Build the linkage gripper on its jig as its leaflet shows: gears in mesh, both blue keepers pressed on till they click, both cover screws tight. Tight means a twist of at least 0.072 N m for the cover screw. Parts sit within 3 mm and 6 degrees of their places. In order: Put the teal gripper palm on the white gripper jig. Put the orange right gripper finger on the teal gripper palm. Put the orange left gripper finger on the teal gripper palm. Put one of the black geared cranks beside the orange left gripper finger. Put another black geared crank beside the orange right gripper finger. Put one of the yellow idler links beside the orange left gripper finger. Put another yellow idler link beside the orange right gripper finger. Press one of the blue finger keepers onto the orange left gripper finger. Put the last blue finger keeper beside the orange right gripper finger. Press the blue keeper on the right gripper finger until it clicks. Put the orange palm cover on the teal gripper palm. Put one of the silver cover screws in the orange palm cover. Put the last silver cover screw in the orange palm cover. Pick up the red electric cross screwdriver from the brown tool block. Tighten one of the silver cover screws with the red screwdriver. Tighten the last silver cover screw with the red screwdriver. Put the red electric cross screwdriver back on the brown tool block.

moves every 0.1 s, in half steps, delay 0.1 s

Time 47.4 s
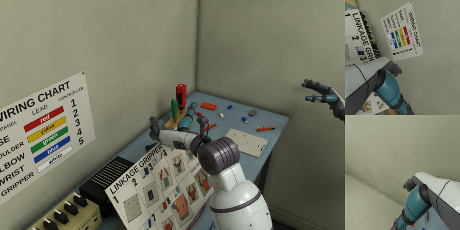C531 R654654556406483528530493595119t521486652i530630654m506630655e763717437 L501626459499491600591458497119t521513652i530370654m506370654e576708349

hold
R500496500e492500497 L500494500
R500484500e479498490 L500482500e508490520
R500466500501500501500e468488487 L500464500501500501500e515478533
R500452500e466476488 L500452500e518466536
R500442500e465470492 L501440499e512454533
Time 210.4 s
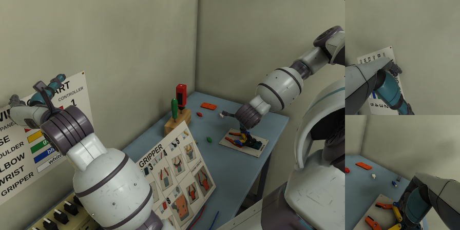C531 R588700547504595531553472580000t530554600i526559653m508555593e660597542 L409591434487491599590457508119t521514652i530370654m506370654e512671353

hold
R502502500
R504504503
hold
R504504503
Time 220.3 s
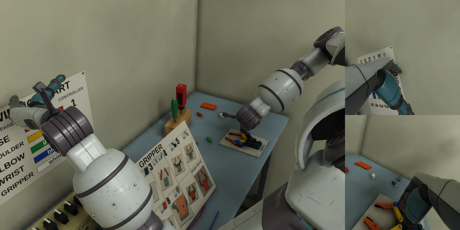C531 R589701549504595531552471580000t530554600i526560654m508555593e661597542 L409591434487491599590457508119t521514652i530370654m506370654e512671353

Ri501495498
Ri500497499
Ri500498499
Ri500497499
hold
R500504500i500498499
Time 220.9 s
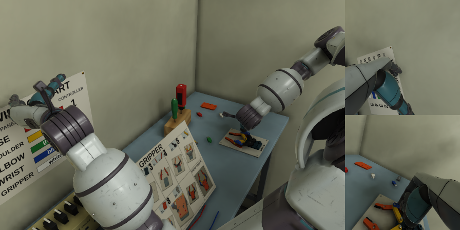C531 R589701549504595531553471580000t530554600i526559653m508555593e661597542 L409591434487491599590458508119t521514652i530370654m506370654e512671353

R500498500i501496498
R500488498
R498472500i500499499
R500462500i499503502e512478502
R502458500i499504502
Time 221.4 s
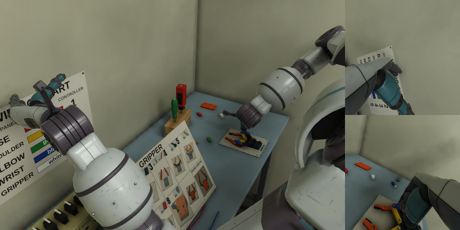C531 R589699549504595531552472580000t530554600i527555651m508555593e662596542 L409591434487491599590458508119t521514652i530370654m506370654e512671353

R502460500
R500466500
R500476500
R500490500
hold
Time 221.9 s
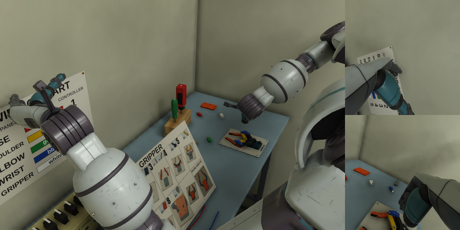C531 R589689549504595531553472580000t530554600i526559653m508555593e666591542 L409591434487491599590458508119t521514652i530370654m506370654e512671353

hold
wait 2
Ri500501500
Rt499501509i498511503
R500500500t497492533i496533506
Rt494464551i496553503
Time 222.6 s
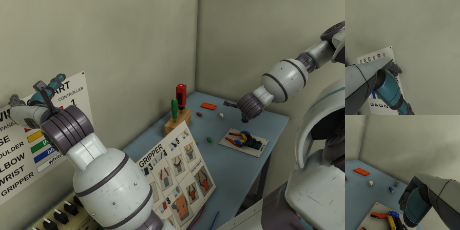C531 R589689549504595531553472580000t530555601i525562654m508555593e666591542 L409591434487491599590458508119t521514652i530370654m506370654e512671353

Rt493435541i498550498
Rt495441520i500539494
Rt498466502
Rt499488498i500509497
Rt500496499
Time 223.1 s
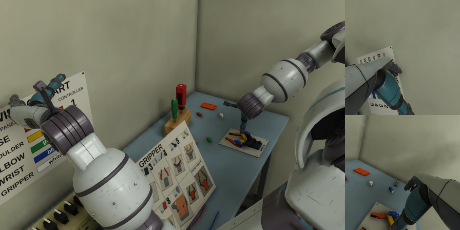C531 R589689549504595531553472580080t522491653i522627654m508555593e666591542 L409591434487491599590458508119t521514652i530370654m506370654e512671353

hold
R500502502t500505501i500492502
R496502511t500510501i500489502
R488502526498500502500t500511501i500487502
R479504545495498503500t499510500i499489500
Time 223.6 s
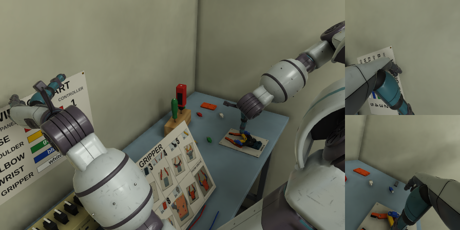C531 R589689550504595531553472580076t522492653i522622654m508555593e666591542 L409591434487491599590458508119t521514652i530370654m506370654e512671353

R473506560495498505500t499509500i499489500
R468510575494498507500t500510500i500489499
R462512588493498507500t500510500i500489494e491490504
R458512596493498507500t501510496i501494496e487490505
R456512597492496509500t501510491i501496494e483494505
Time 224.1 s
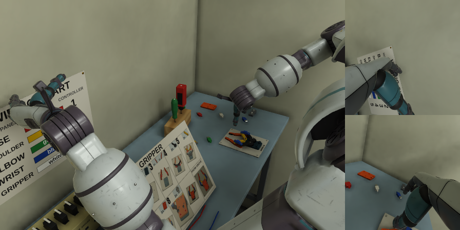C531 R582691565500597526553478582051t521508653i521603653m508555593e665590542 L409591434487491599590458508119t521514652i530370654m506370654e512671353

R458514597492496509500t501505497i500497498m500500499
R457514599492496509500t500510503i501487496m500500496
R457516599492498509500t499496505i500500498m500500499
R458518597494498509500t500499496i500503498m500500501
R458518597494498509500t501504497i500500499m500500501e458510508
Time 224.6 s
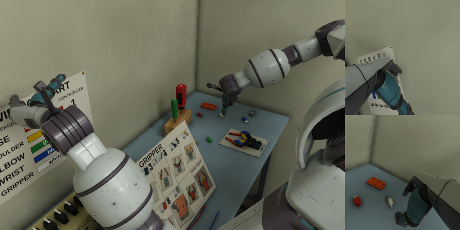C531 R570695590494598518552488585033t522520652i523592646m508555591e658591543 L409591434487491599590457508119t521514652i530370654m506370654e512671353

R458522596494496507500t501517497i502485496m500500497e452510506
R459522592494496507500t500499497i500502500m500500501
R463524582494498507500t498493496
R472528566495498505500t499489497
R479528551497498505500t500496498
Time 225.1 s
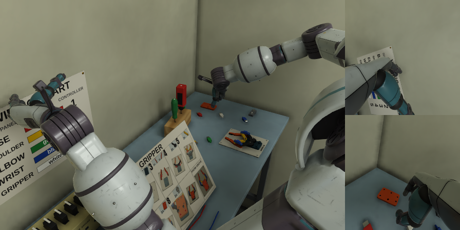C531 R560701613488599511550497586033t523521646i523595646m508554592e646594545 L409591434487491599590458508119t521514652i530370654m506370654e512671353

R488526530
R493524513t500500499
R497516504
hold
hold
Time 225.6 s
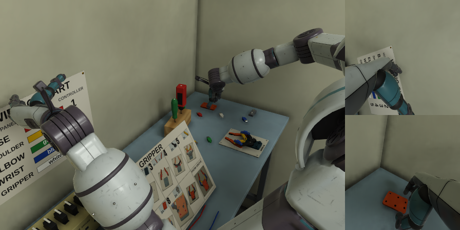C531 R556707620485599509550500587039t522517644i522599646m508554593e639599544 L409591434487491599590457508119t521514652i530370654m506370654e512671353

hold
hold
R498504508
R493508513
R487512514
R483512511
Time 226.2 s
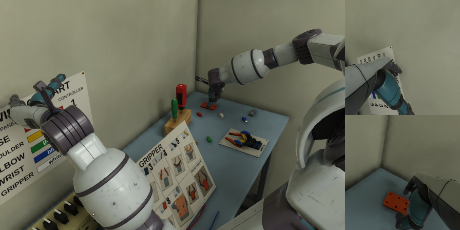C531 R556708622485599509550499587039t522517644i522599646m508554593e638599544 L409591434487491599590458508119t521514652i530370654m506370654e512671353

R486512509
R491512504e482502500
R498510502
R500508500
hold
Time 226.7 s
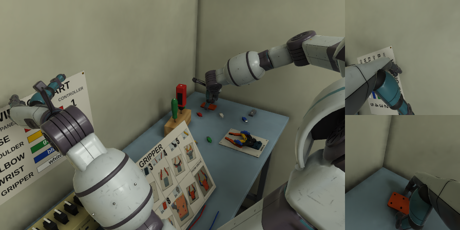C531 R553711624486599509550499587039t522517644i522599646m508554593e633601544 L409591434487491599590457508119t521514652i530370654m506370654e512671353

R500506500
hold
hold
R500510502t501503494i501497494
R498514502t502505492i502495492
R498516502t502505492i502496492
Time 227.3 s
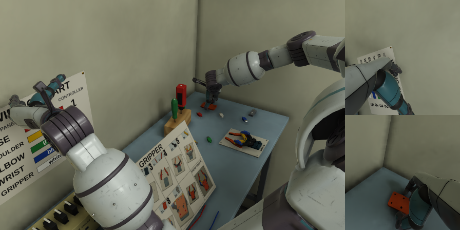C531 R553712623485598509550500587038t522518643i523598645m508554593e633601544 L409591434487491599590457508119t521514652i530370654m506370654e512671352

R498510502t501505494i501496494
Rt500504497i500496497
R500502500i500496499
Rt500499502i500499500m500500499
Rt500501502i500498499m500500497
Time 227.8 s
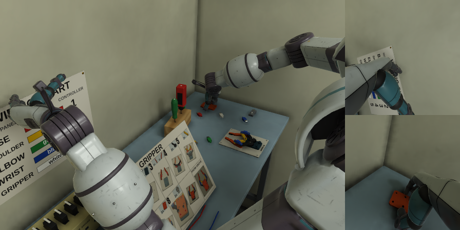C531 R553714624485598509550499587028t524525634i524592635m508554593e632603543 L409591434487491599590458508119t521514652i530370654m506370654e512671353

Rm500499496
Rt500504498i500496499m500500496
Rm501500496
hold
Rm500500497
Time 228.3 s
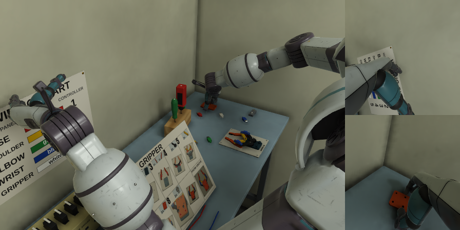C531 R553714624485598509550499587028t524525634i525591635m508554588e632603543 L409591434487491599590457508119t521514652i530370654m506370654e512671353

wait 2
R500500500
hold
R500498500
R500496500
R500494502
R500490502t501505499i501495499m500500499
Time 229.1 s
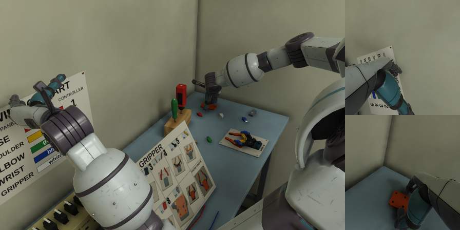C531 R553713624485598509550499587027t524525634i525591635m508554585e632602544 L409591434487491599590457508119t521514652i530370654m506370654e512671353

R500472500500498498500
R503448496500496498500t501506498i501493498m500500498
R506412489500488500500t500507498m500501497
R513388478500478500500e582436509
R519376465498464500500t500508498i501492498m500501497e605428503
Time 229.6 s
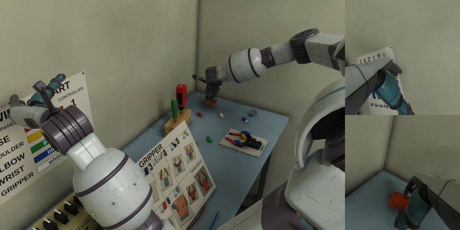C531 R553703623486599509547498589027t525525634i525591635m508555583e638597545 L409591434487491599590457508119t521514652i530370654m506370654e512671353

R524380454498452502500e618432493
R527398448498446502500
R525414446498446502500m500500498
R525434446498446500500
R525444446498444502500
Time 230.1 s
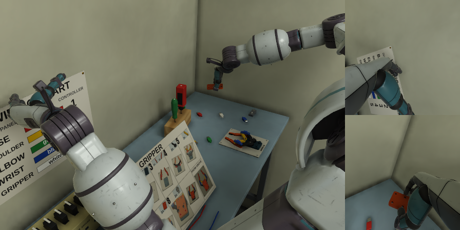C531 R559675612483599504509498600028t524525634i525590636m508556580e666582543 L409591434487491599590458508119t521514652i530370654m506370654e512671352

R525450448498444502500
R525458448498444502500
R525464446498446502500
R525470446498446502500
R523476448498444502500
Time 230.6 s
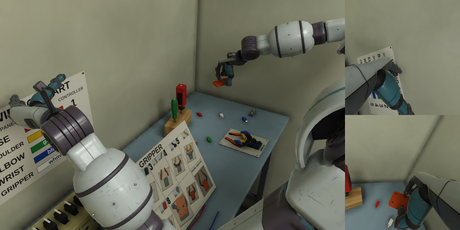C531 R565663598484599495462498593028t524525634i525590636m508556579e686575535 L409591434487491599590458508119t521514652i530370654m506370654e512671352

R523480448498444502500
R525486448496446501500
R525488448498446502500
R523492448498446502500
R521496447498446502500
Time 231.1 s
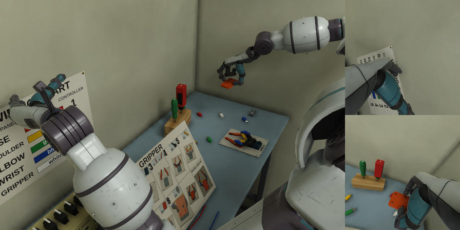C531 R571658584488599488424499565028t524525634i525590636m508556579e697571529 L409591434487491599590458508119t521514652i530370654m506370654e512671353

R521502447498444502500e516506491
R521508445498444500500e509510494
R523510446498444500500e505508497
R524516444496444499500e498504502
R523520446496446499500e493502505
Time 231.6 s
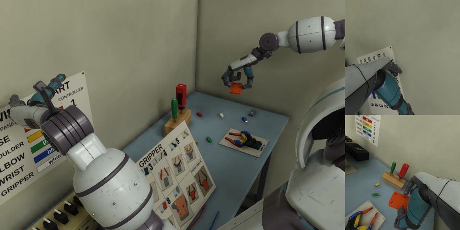C531 R577659569495599484402499522028t524525634i525590636m508556579e701572527 L409591434487491599590457508119t521514652i530370654m506370654e512671352

R521524445496446499500
R521530445498446500500
R521536445498444500500
R524542444498444500500
R522548443498446500500
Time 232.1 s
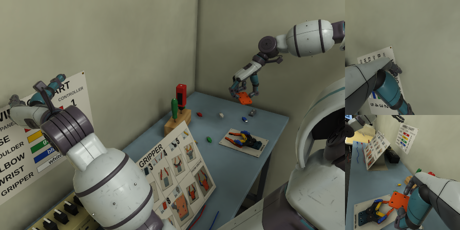C531 R583665555503599483403498475028t524525634i525590636m508556579e699572528 L409591434487491599590457508119t521514652i530370654m506370654e512671353

R522558443498446498500
R522568443498444498500
R522586443498444498500
R522602443498448498500
R520610453498458498500
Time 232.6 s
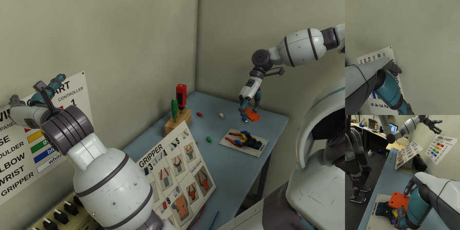C531 R589680541510599486426498433028t524525634i525590636m508556579e691575533 L409591434487491599590457508119t521514652i530370654m506370654e512671353

R513604466500468500500
R508582481500482500500
R504558491500492500500
R500528498
R500510498
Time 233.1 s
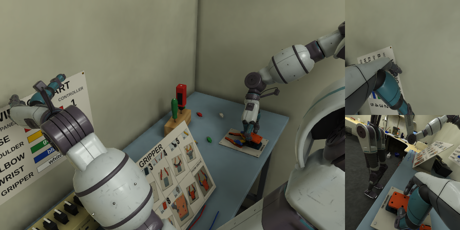C531 R593703534514598488444498417028t524525634i525591636m508556579e679582538 L409591434487491599590457508119t521514652i530370654m506370654e512671353

hold
hold
hold
hold
R500500502495498493500
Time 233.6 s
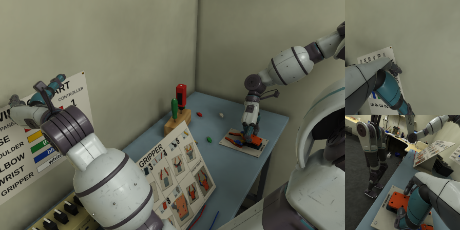C531 R593704533513598489444498417028t524525634i525590636m508556579e678583538 L409591434487491599590457508119t521514652i530370654m506370654e512671352

R498502502491496486500e465506513
R496502501489496485500
R496502501491498486500
R498502500492500488500
R500502498495500493500
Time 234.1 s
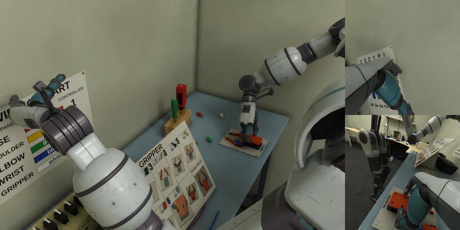C531 R593705533524595482446497416028t524525634i525590636m508556579e672584541 L409591434487491599590457508119t521514652i530370654m506370654e512671353

hold
hold
hold
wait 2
R500504500
R500510500500500498500
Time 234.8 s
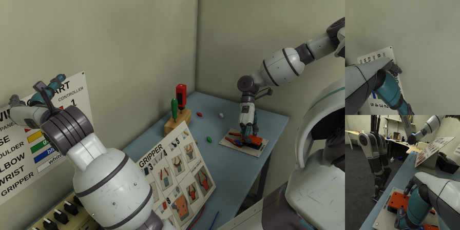C531 R593705533526595480446497416028t524525634i525590636m508556579e670585541 L409591434487491599590457508119t521514652i530370654m506370654e512671353

R500512500
R498508500
R500508500
hold
R500508500
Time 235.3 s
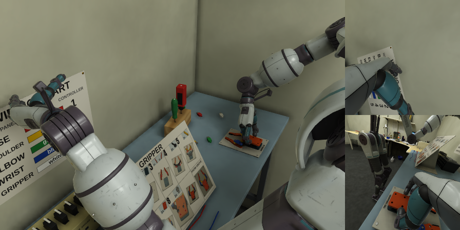C531 R593706533526595480446498416028t525525634i525590635m508556579e669586541 L409591434487491599590457508119t521514652i530370654m506370654e512671353

hold
hold
R500504500
R500502500
R500498500
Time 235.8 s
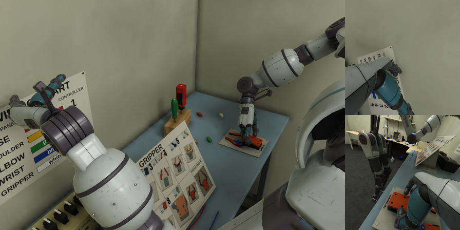C531 R593706533526595480446498416028t525525634i525590635m508556579e669586541 L409591434487491599590457508119t521514652i530370654m506370654e512671353

R500496500
hold
hold
hold
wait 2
R500500502495498495500
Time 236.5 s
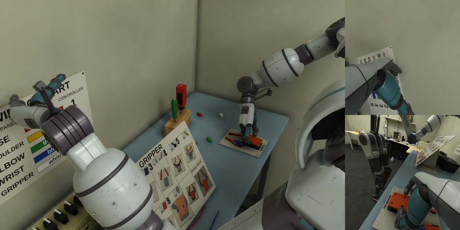C531 R593706533526595481446498416028t524525634i525590636m508556579e669586541 L409591434487491599590458508119t521514652i530370654m506370654e512671353

R497500504492498488500
R495500503492498488500
R498500502494498491500
R500500500
hold
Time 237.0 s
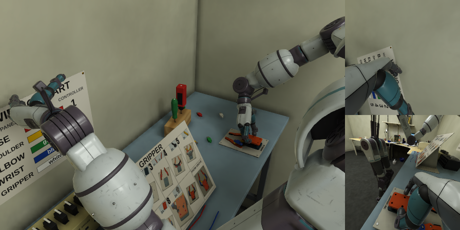C531 R593705533534591476447497415028t524525634i525590636m508556579e664588542 L409591434487491599590457508119t521514652i530370654m506370654e512671353

hold
hold
hold
R500502500
R500504498500502500500
R502506498
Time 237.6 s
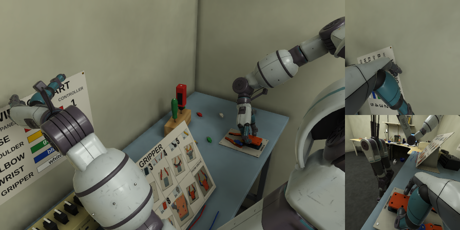C531 R593706533534591476447497415028t524525634i525590636m508556579e664588543 L409591434487491599590457508119t521514652i530370654m506370654e512671353

R502506500
R500506500
R498506500
hold
hold
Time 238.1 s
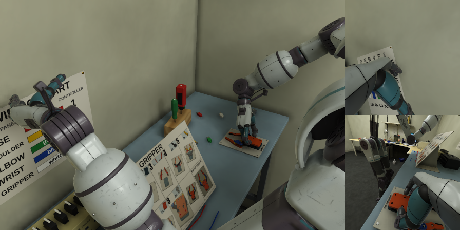C531 R593707533534591475446497416028t524525634i525590636m508556579e663588543 L409591434487491599590457508119t521514652i530370654m506370654e512671353

hold
R500502500
R500504500
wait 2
R500500500t500504499i501496499
R500498500t499500500i500499500
R500496500t500499500i500501500
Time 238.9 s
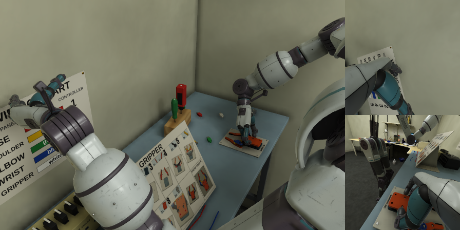C531 R593707533533591476446497416028t525525634i525590636m508556579e663589543 L409591434487491599590457508119t521514652i530370654m506370654e512671353

R500492500
R500490500t501498500i500502500
R500490500t500496503i499504503m500499506
R500490500t499497503i499504504m500498509
R500486500t499498503m500498509
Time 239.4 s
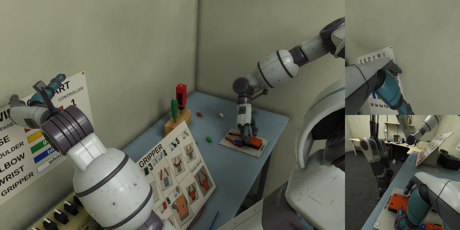C531 R593706533533591476446497416031t525523635i525593636m508555580e664588542 L409591434487491599590458508119t521514652i530370654m506370654e512671353

R500480500m500500507
R500476500t499500501m500501505
R500484500m500501504
R500494500
hold
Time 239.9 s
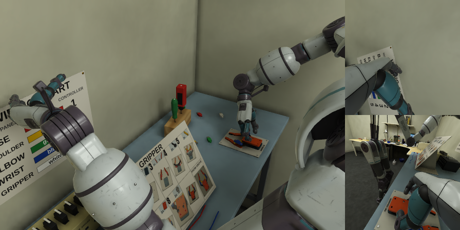C531 R593701533533591476446497416034t523521638i524595640m508554592e667586542 L409591434487491599590458508119t521514652i530370654m506370654e512671353

hold
R502488502502502498500t501502497i500498497
R503476507505506495500t501505495i501495495
R505476513510512492500t501508496i501492496
R508486520515516489500t500510498i501490499
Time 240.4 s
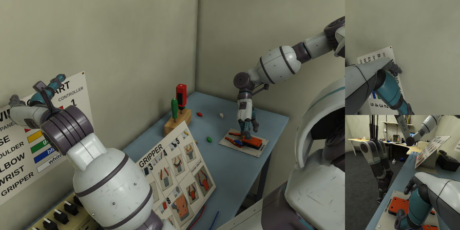C531 R593699534534591477445499417030t524523635i524593637m508554593e668585542 L409591434487491599590457508119t521514652i530370654m506370654e512671353

R512500529519522486500t500508499i501489500
R515508536522526484500i501493500
R517512538524528484500t501504500i501495500
R518514540525528487500t500506500i500496500
R518514542525528489500t500497499i500497499
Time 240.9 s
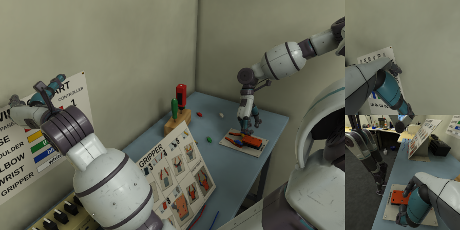C531 R596699542542589484431520430013t524534633i526580635m508554593e673582540 L409591434487491599590457508119t521514652i530370654m506370654e512671353

R520514543524530491500t500497500i500499500
R521514547524530493500t500499500i500499500
R523514550524530495500t500503500
R522514551525530497500t500504500
R524512552525532497500t500501500
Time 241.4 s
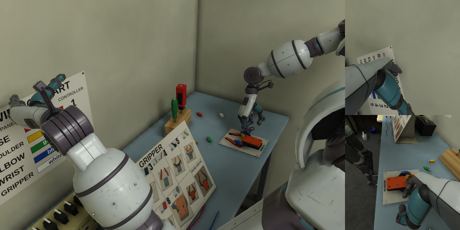C531 R602702553547588490419539457011t524535633i526577635m508554593e679581538 L409591434487491599590458508119t521514652i530370654m506370654e512671353

R524510554525532499500t500503499i500497498m500500498
R525510556524530501500t500502500i500501500m500500501
R527508559524530501500t500501500i500499500m500500501
R529506559526530503500t500503499i500497499m500500498
R528504561525530505500t500499500i500500501m500501500
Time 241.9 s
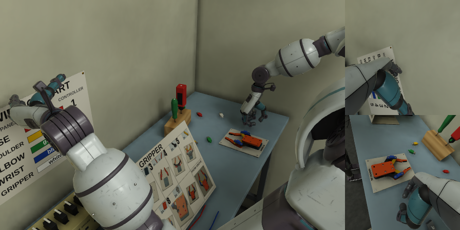C531 R608705568546589496412546490007t524538633i526577635m508554593e685579536 L409591434487491599590457508119t521514652i530370654m506370654e512671353

R528502563525530505500t500501501i500502501m500500501
R528498563527528508500t500500501m500500502
R528496563527528510500i500501500
R528494563526528512500
R526492564528526514500
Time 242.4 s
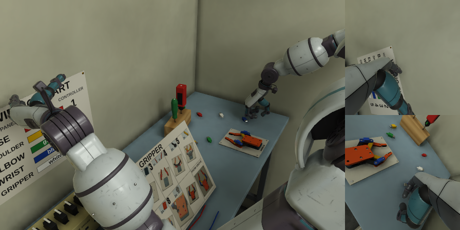C531 R615705584541591503411540523007t524539633i527577636m509555593e692576532 L409591434487491599590457508119t521514652i530370654m506370654e512671353

R524488564529524516500
R522484564529522518500e528496483 Le500500502
R518482561527520520500
R516480562528518524500
R510484551526514524500
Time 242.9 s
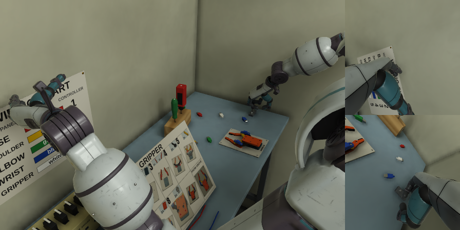C531 R619702601531594517415519549006t524539633i527577636m509555593e697575529 L409591434487491599590457508119t521514652i530370654m506370654e512671353

R505492538522510521500
R501506525515506515500
R499516514508502510500
R499514506
hold
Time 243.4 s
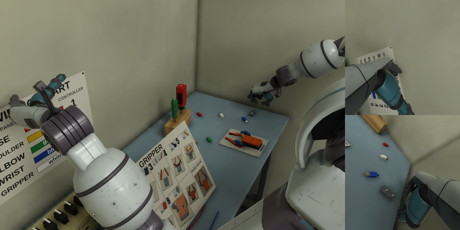C531 R620702610518594529418497557006t524539633i527577636m509555593e699575528 L409591434487491599590457508119t521514652i530370654m506370654e512671353

hold
hold
hold
hold
R492508498
